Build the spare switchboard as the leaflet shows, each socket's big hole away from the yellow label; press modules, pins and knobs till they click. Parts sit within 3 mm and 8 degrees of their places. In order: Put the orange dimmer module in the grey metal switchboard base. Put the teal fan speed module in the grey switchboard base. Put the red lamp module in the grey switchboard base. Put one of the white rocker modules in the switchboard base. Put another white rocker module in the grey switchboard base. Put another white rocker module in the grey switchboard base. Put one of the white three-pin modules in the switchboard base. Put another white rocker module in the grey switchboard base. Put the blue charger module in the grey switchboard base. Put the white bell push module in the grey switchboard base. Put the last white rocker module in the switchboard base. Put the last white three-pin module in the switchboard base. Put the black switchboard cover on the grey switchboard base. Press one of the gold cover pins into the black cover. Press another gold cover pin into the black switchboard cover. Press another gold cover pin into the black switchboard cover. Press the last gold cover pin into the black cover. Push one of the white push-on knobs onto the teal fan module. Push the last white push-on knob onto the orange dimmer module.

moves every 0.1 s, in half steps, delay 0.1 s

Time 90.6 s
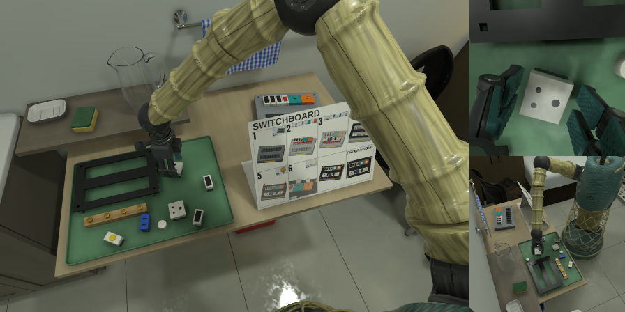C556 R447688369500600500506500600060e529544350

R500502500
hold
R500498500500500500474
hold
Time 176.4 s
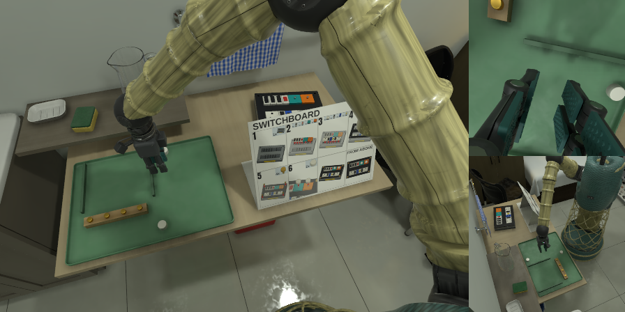C556 R438671358501600500482500598029e523531329

R408500437501498503500
R407500436499496502500
R407500436
R407500436
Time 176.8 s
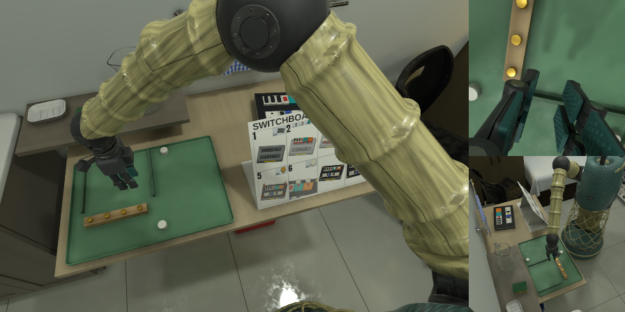C556 R418670344500600500480500598029e511537320

R408500437500498500500
R408502437500496500500
R412506439
R424520447501498503500
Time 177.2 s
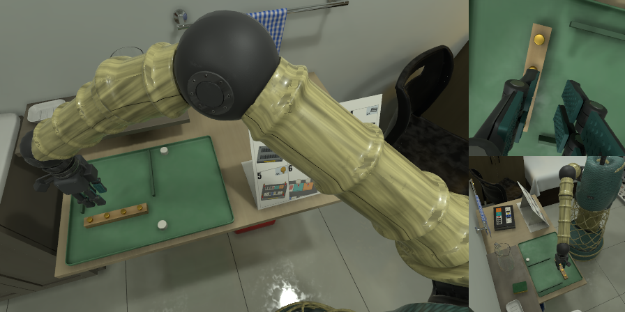C556 R398671330501600500478500598029e499548311

R437530456
R460538473
R480536487499498502500
R493526496
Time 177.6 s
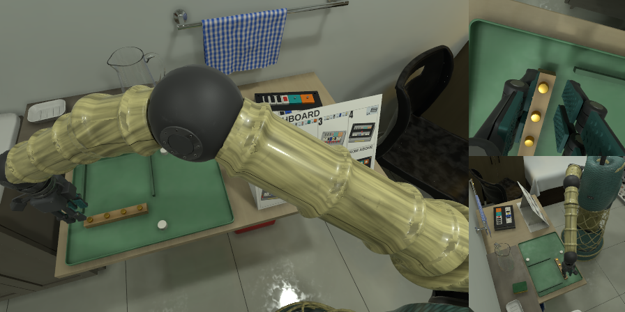C556 R386678322500600500477500597029e490560305

R498514499
hold
hold
hold
hold
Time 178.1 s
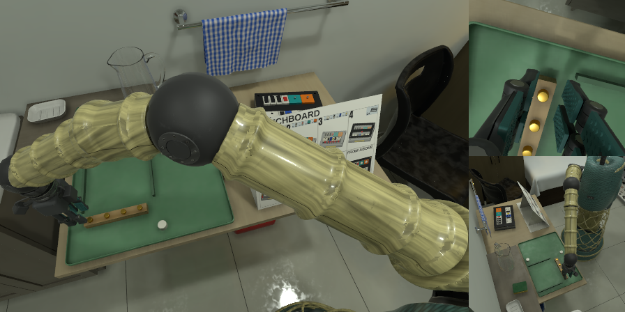C556 R385680321500600500476500597029e489562305

hold
R501500498
hold
R503502499
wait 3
R500504500
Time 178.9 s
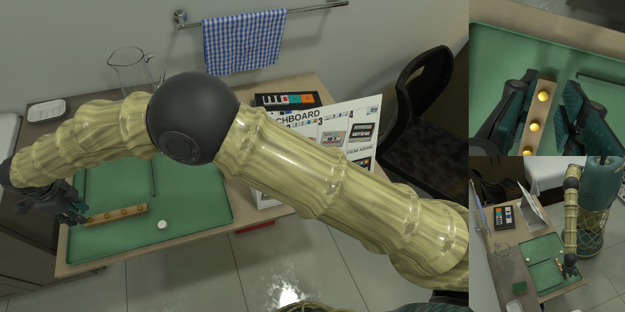C556 R386681321500600500476500597029e489562305

R500510500
R498522499
R498530499
R500534500
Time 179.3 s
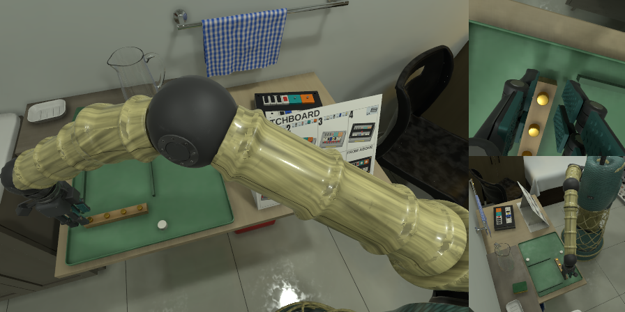C556 R385684321500600500476500597029e488564305

R500530500
R500518500
R500508500
hold
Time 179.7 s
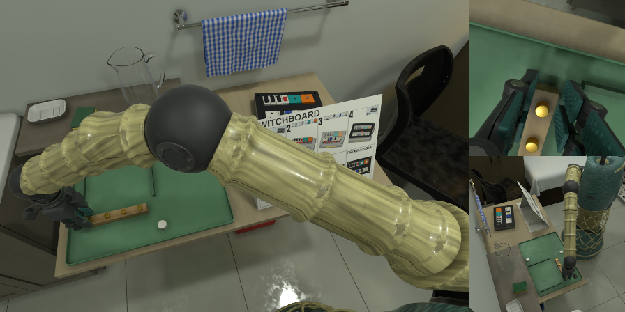C556 R385689321500600500476500597029e487568306

hold
R500500500500500500478
hold
hold
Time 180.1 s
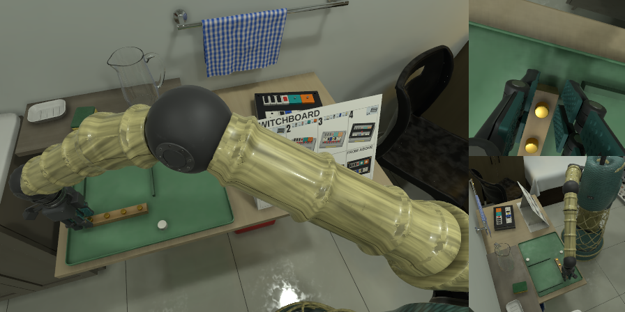C556 R385690321500600500476500597021e487568306

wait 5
R501498498
R501494498
R500486500
R502478501
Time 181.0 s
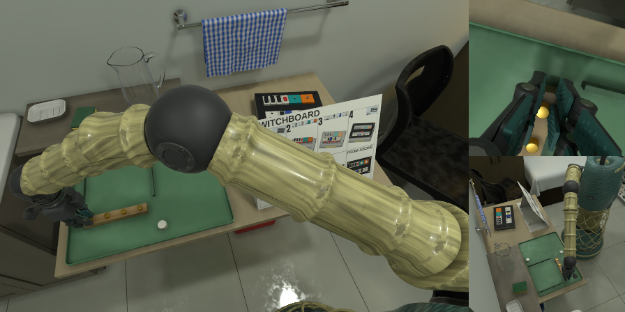C556 R385689321500600500476500597014e487567306

R505468503
R510458507500502500500
R523456516
R536460527500502500500
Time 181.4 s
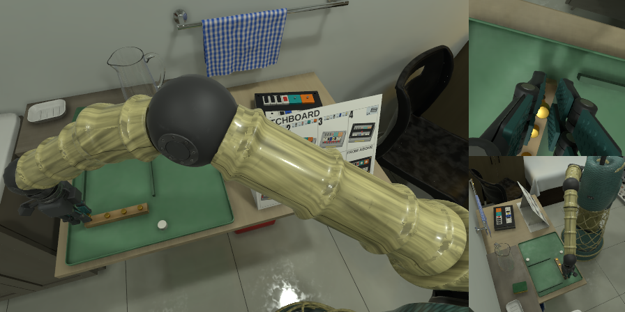C556 R387683322500600500477500597014e489563306

R551468542500504500500e536452530
R564480551501506498500e540454536
R575496559499506497500e542458542
R581506566498506499500
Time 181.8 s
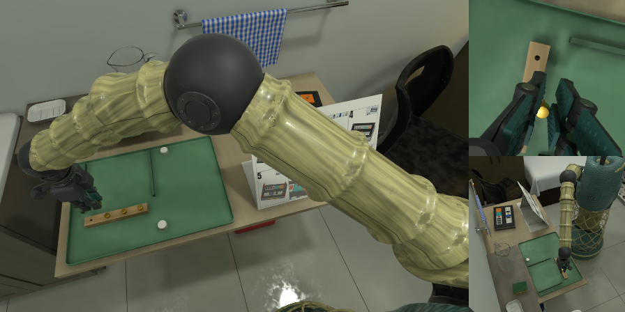C556 R397676330499600500480500598014e496552311

R585510571500506500500
R587512572501506498500
R584508572501506498500
R584508572501506498500
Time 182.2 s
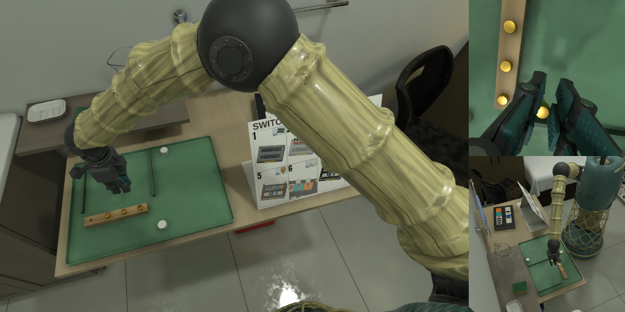C556 R415678346499600500484500599014e506544321

R583508574500506500500
R582506576500506500500
R582506576
R581504575501506498500
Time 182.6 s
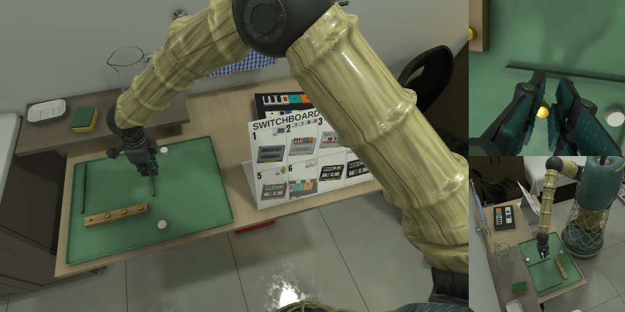C556 R434680362499600500489500599014e516540332

R580502577501508498500
R580500577499506497500
R581498580500506500500
R578498580500506500500
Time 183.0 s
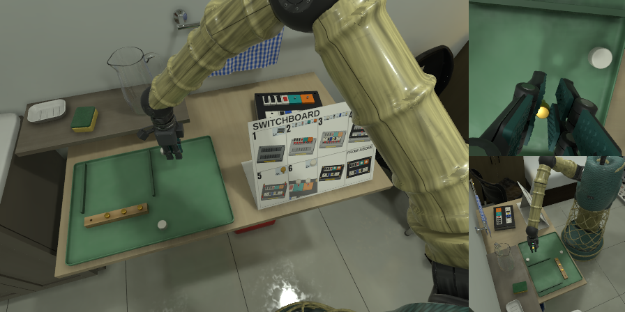C556 R451681379500600500493500600014e527537342

R578498580500506500500
R576498579501504498500
R576496579501506498500
R575494581501506498500
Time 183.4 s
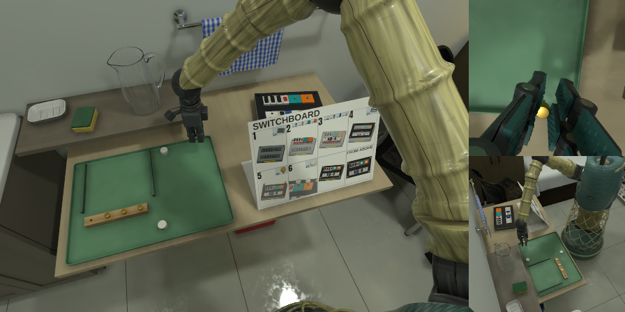C556 R468680397500600500497500600014e540537352

R575494581500506500500
R578494580500506500500
R578494580500506500500
R575492581503506499500
